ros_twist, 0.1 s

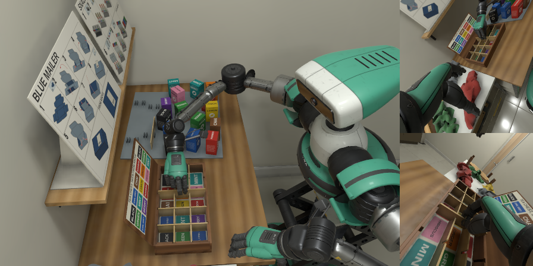R 532 -65 71, 1 22 -98, 8 97 22, 0, tips 15 41 123, 24 53 125, 6 53 126, -10 43 56, -22 42 51. L 375 299 247, 0 -1 -100, -77 64 -1, 96, tips 15 12 123, 21 -106 124, 4 -106 125, -13 -107 122, -28 -104 102. Base. Camera 571 683 1026, -10 -73 -68, -99 14 -1

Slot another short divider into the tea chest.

right_twist: {linear: {x: -0.002, y: 0.000, z: -0.022}, angular: {x: 0.00, y: 0.00, z: 0.00}}
right_gripper: {position: 0.000}
right_thumb: {thumb_x: 0.000, thumb_y: 0.000, thumb_z: 0.000}
right_index: {index_x: 0.000, index_y: 0.000, index_z: 0.000}
right_middle: {middle_x: 0.000, middle_y: 0.000, middle_z: 0.000}
right_ring: {ring_x: 0.000, ring_y: 0.000, ring_z: 0.000}
right_little: {little_x: 0.000, little_y: 0.000, little_z: 0.000}
left_twist: {linear: {x: 0.000, y: 0.000, z: 0.000}, angular: {x: 0.00, y: 0.00, z: 0.00}}
left_gripper: {position: 0.096}
left_thumb: {thumb_x: 0.000, thumb_y: 0.000, thumb_z: 0.000}
left_index: {index_x: 0.000, index_y: 0.000, index_z: 0.000}
left_middle: {middle_x: 0.000, middle_y: 0.000, middle_z: 0.000}
left_ring: {ring_x: 0.000, ring_y: 0.000, ring_z: 0.000}
left_little: {little_x: 0.000, little_y: 0.000, little_z: 0.000}
cmd_vel: {linear: {x: 0.000, y: 0.000}, angular: {z: 0.00}}
